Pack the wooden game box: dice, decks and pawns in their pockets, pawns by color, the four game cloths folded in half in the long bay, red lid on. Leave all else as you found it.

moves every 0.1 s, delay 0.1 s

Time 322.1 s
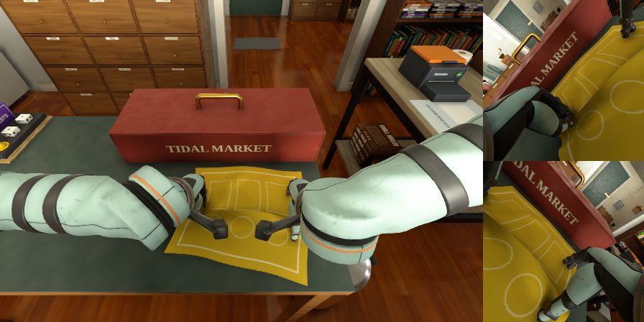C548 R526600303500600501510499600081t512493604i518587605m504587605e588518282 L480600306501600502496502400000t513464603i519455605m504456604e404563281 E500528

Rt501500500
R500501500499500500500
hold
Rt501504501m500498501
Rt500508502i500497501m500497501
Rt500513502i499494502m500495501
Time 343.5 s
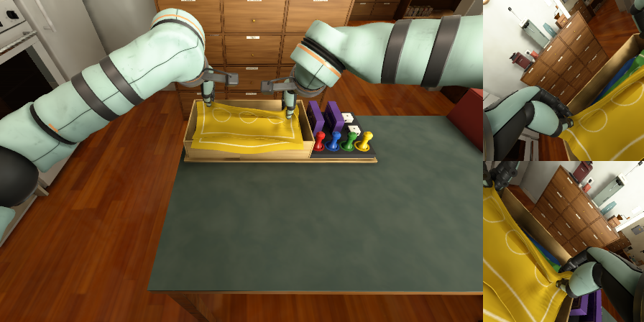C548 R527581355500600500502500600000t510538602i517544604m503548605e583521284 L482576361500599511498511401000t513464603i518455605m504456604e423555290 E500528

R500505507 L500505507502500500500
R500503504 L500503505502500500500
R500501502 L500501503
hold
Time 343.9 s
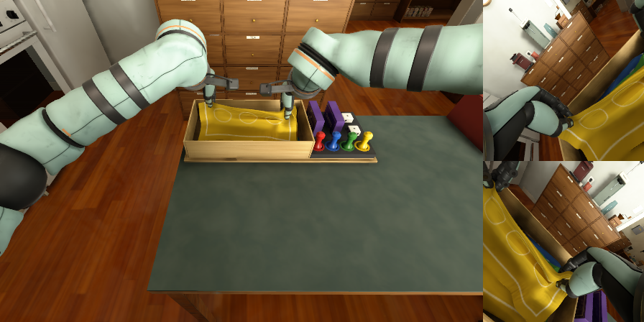C548 R527584359500600500502500600000t510538602i517544604m503548605e582523285 L482579365500599513498513401000t513464603i518455605m504456604e425557290 E500528

hold
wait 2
L500498498
R500499498 L500498497
R500499496501500500500 L500498495
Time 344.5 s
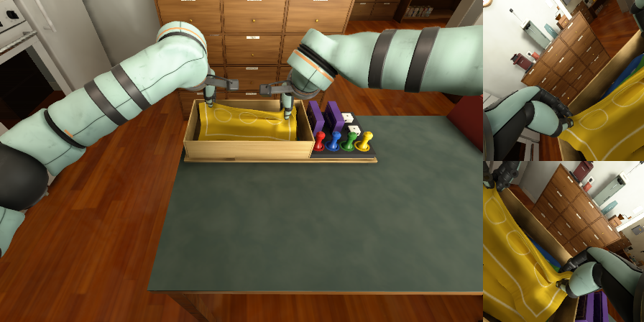C548 R527584359500600500502500600000t510538602i517544604m503548605e581523286 L482579366500599514498514401000t513464603i518455605m504456604e425557290 E500528

R500498495 L499498493501500500500
R500498495501501500500 L499498491
R501498495 L499498491501500500500
R500498495501500500500 L500498491
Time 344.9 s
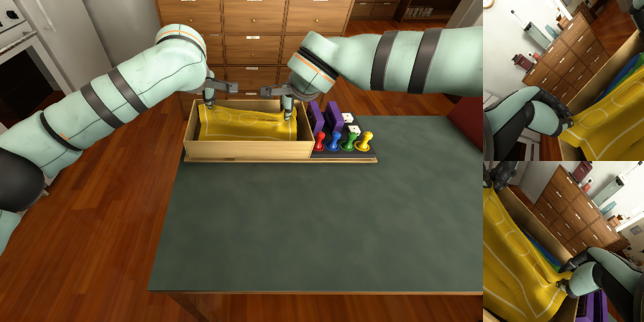C548 R527584358500600501502499600000t510538602i517544604m503548605e582523285 L482579363500599515498515401000t513464603i518455605m504456604e423558290 E500528

R500498495502500500500 L500498491501500500500
R501498495 L500498491501500500500
R500498495501500500500 L500498491501500500500
R500499495501500500500 L500498491
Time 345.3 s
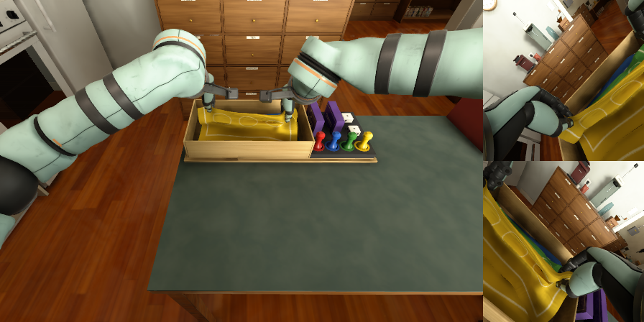C548 R527584356500600503503497600000t510538602i517544604m503548605e584522285 L482579360500599516498516401000t513464603i518455605m504456604e421559289 E500528

R500499496501500500500 L500498492
R500498497501500500500 L500498494
L500499497501500500500
L500499498
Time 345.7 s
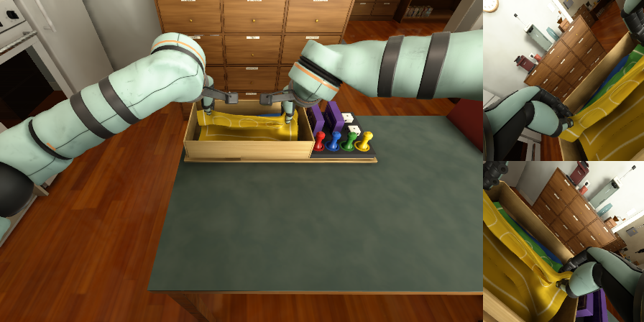C548 R527584355500600505503495600000t510538602i517544604m503548605e584522284 L482579357500599517498517401000t513464603i518456605m504456604e419559289 E500528

hold
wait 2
R500498498 L500497498
R500497498 L500495498499500499500
R500494498 L500493497498500499500
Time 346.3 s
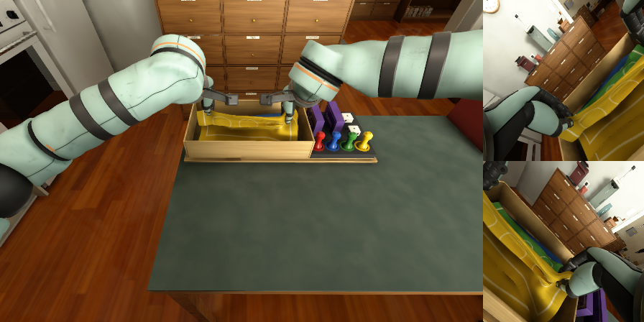C548 R527584355500600505503495600000t510538602i517544604m503548605e584522284 L482579357500598518498518402000t513464603i518456605m504456604e419559288 E500528

R500493497 L500491497498500500500
R500492497 L499489496497500500500
R500491497 L500488495497500500500
R500491496499500500500 L500489493497500500500
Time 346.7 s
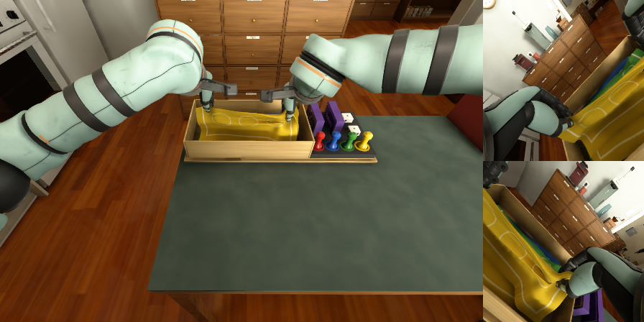C548 R527581354500600505503495600000t510538602i517544604m503548605e585521284 L482575356501599513498513401000t513464603i518455605m504456604e419557289 E500528

R500491495 L500491492496500500500
R500492494499500500500 L499492490
R500494493 L499494489498500500500
R500495492498500500500 L500495489498500500500
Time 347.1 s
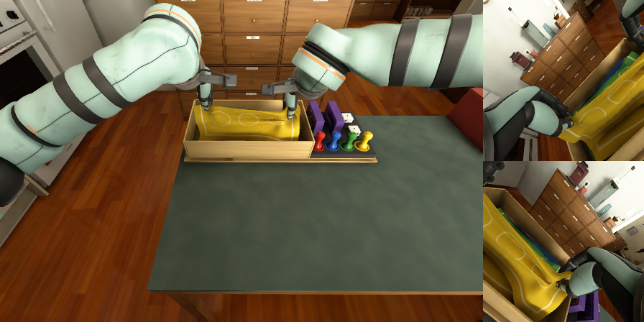C548 R527579353500600503503497600000t510538602i517544604m503548605e585519283 L481572352501600509498509400000t513464603i518455605m504456604e419554289 E500528

R500496492 L500496488498500500500
R500497492498500500500 L500497488498500500500
R500498491 L500498489498500501500
R500499492 L500499490498500500500
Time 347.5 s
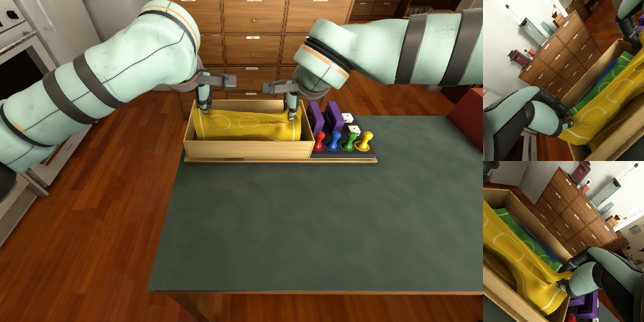C548 R527578349500600501503499600000t510538602i517544604m503548605e586518282 L482571348501600506498506400000t513464603i518455605m504456604e418553289 E500528

R500500494 L500501491
R500501495 L500501493
L500500496
hold
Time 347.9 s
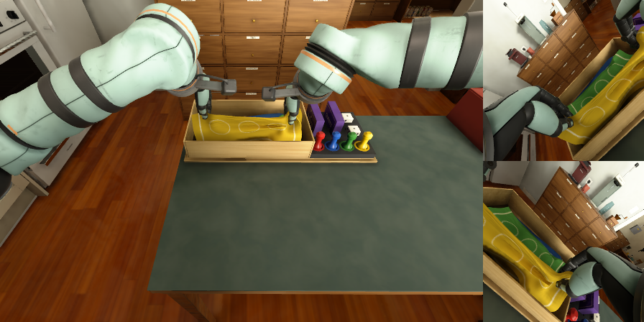C548 R527579347500600501502499600000t510538602i517544604m503548605e587517281 L482572345501600505498505400000t513464603i518455605m504456604e417553288 E500528

L500499498
hold
hold
hold
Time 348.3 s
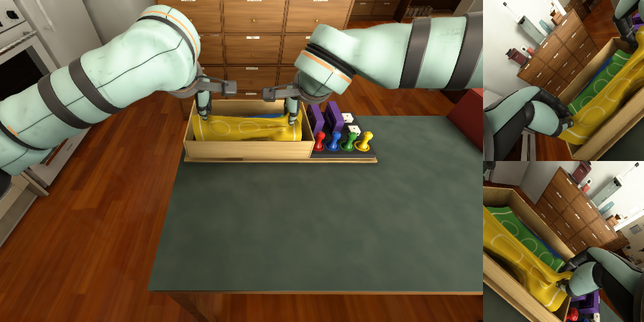C548 R527579347500600501502499600000t510538602i517544604m503548605e587517281 L482572345501600505498505400000t513464603i518455605m504456604e416553288 E500528

hold
hold
hold
hold
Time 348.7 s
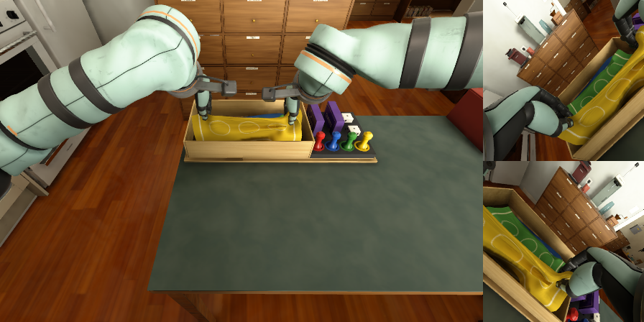C548 R527579347500600501502499600000t510538602i517544604m503548605e587517281 L482572345501600505498505400000t513464603i518455605m504456604e416553288 E500528

hold
hold
hold
R500499499 L500499500
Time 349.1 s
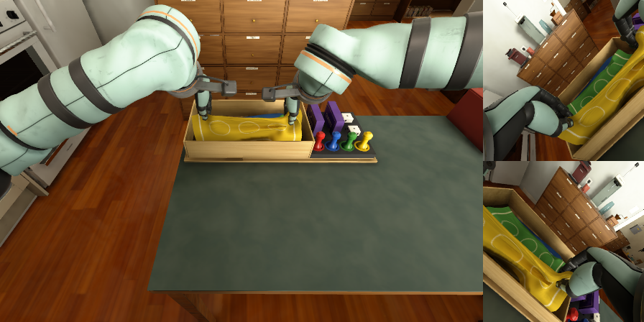C548 R527579347500600501502499600000t510538602i517544604m503548605e587517281 L482572345501600505498505400000t513464603i518455605m504456604e416553288 E500528

R500499500 L500500501
R500500501 L500501503501500501500
R500501503 L500501505
R500501504500499500500 L500502506501500500500
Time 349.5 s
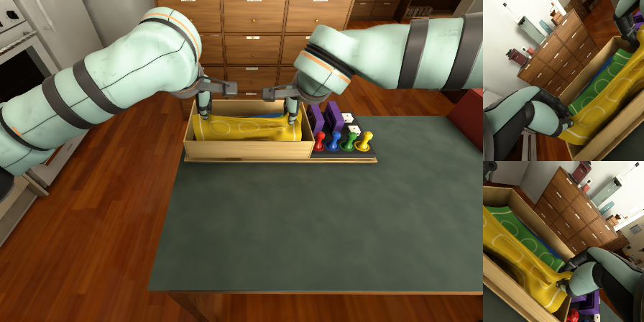C548 R527579348500600501503499600000t510538602i517544604m503548605e587518281 L482573346500600506498506400000t513464603i518455605m504456604e417554288 E500528

R500502504 L499503507502500500500
R500502504 L499503508
R500502504499500500500 L500503508
R500502504 L500503508501500500500
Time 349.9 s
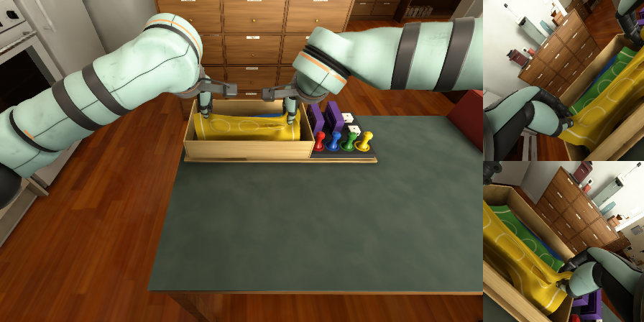C548 R527581350500600500502500600000t510538602i517544604m503548605e586519282 L481575350500600507498507400000t513464603i518455605m504456604e418555289 E500528

R500502504 L500503508
R500502504500500500500 L500503507502500500500
R500502504 L500503507
R500502503499500500500 L500504507
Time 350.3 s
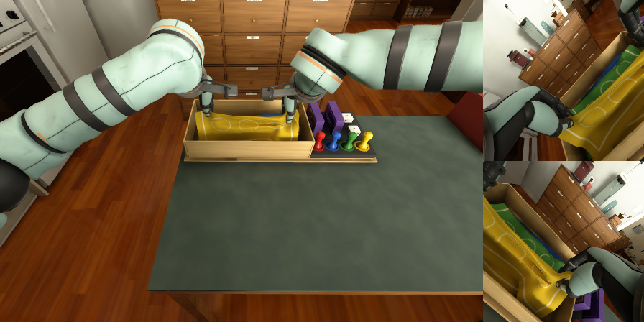C548 R527582353500600499502501600000t510538602i517544604m503548605e585520283 L481577354500600509498509400000t513464603i518455605m504456604e419557289 E500528

R501502503 L500505507
R500503504499500500500 L500505507
R500503504499500500500 L500505507
R500503503499500500500 L500505506
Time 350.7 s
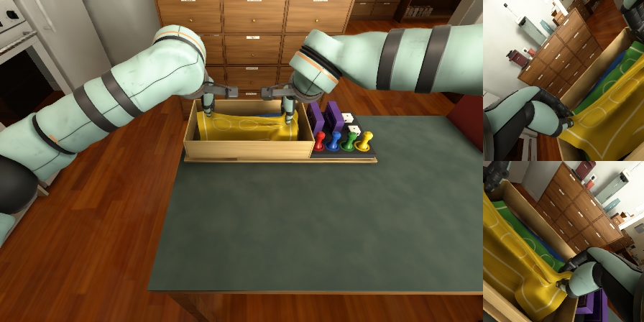C548 R527584355500600497502503600000t510538602i517544604m503548605e583522284 L482580358500600509498509400000t513464603i518455605m504456604e421558289 E500528

R500503503499500500500 L500505506
R500503503499500500500 L500505506
R500503503499500500500 L500506506
R500503504499500500500 L500506505
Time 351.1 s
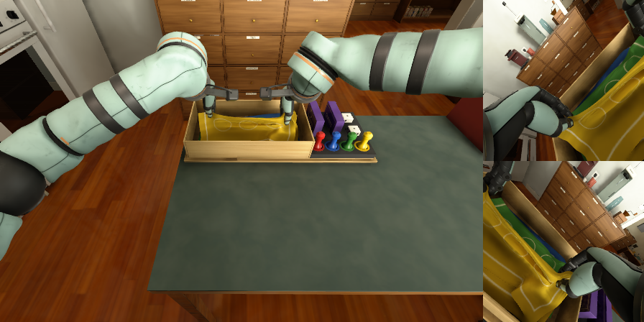C548 R527586357500600495502505600000t510538602i517544604m503548605e582524286 L482583361500600509498509400000t513464603i518455605m504456604e423559289 E500528

R500503503498500500500 L500506505500500500500
R500503503 L499507505499500500500
R500503503499500500500 L500507504
R500504502498500500500 L500507504
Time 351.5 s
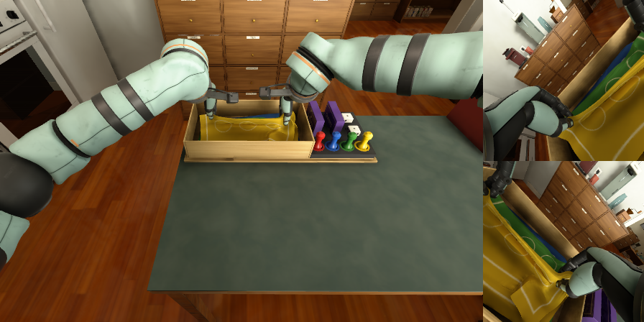C548 R527588359500600493502507600000t510538602i517544604m503548605e580525287 L481587364500600508498508400000t513464603i518455605m504456604e424561290 E500528

R500504502498500500500 L500507504499500500500
R500503502499500500500 L499507503
R501502502499500500500 L500505502499500500500
R500501500 L500503501
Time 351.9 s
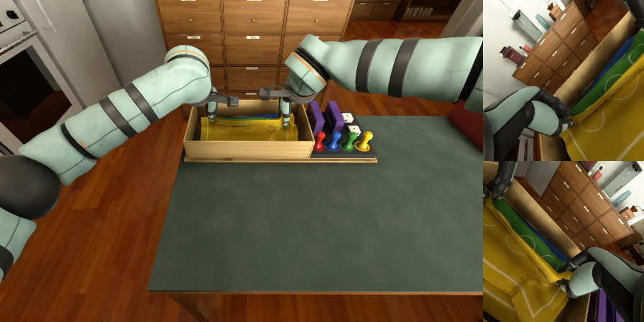C548 R527590360500600490502510599000t510538602i517544604m503548605e579527288 L482591366500600506498506400000t513464603i518455605m504456604e426562290 E500528

R500500499 L500501500
hold
hold
hold
R500497504t506521488i499486493m501492496 L500497501t504476487i498517491m500507497
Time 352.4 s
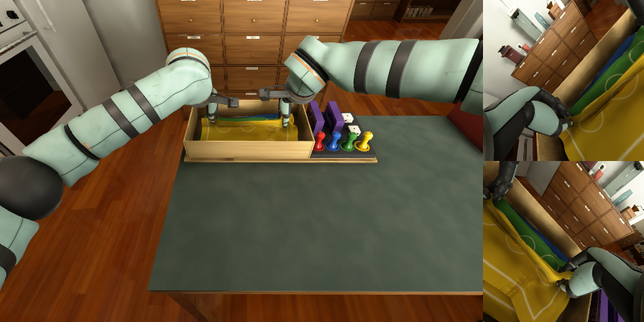C548 R527591360500599490502510599000t510538602i517544604m503548605e578528288 L482592366500600506498506400000t513464603i518455605m504456604e427563290 E500528

R500496508t504504498i500499499m501502499 L500496504t502491496i499505497m500498500
R500497505t503483502i500515501m500513500 Lt500509501i499491500m500489501
Rt502475502i499521501m500516500 Lt500516501i500486500m500486501
Rt502472502i499521501m500515501 L499497498500500500500t501518502i500486501m500488501
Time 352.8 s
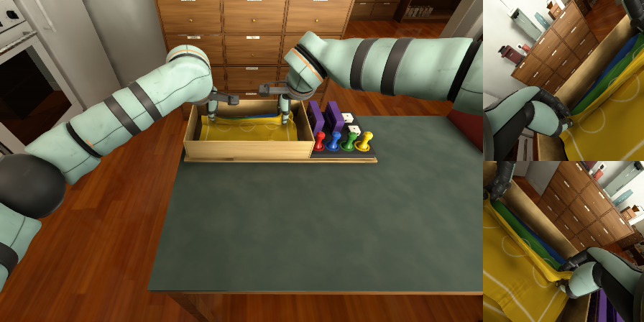C548 R527590363500599489502511599001t511536602i518548604m504552604e576529289 L482591368500600506498506400000t512465603i518453604m504452604e428562290 E500528

Rt500485501i499510501m500508501 Lt500511501i500492501m500494501
Rt500495500m500503500 L500498499
Ri500499500 Lt500501500
Rt500501500 Li500501500
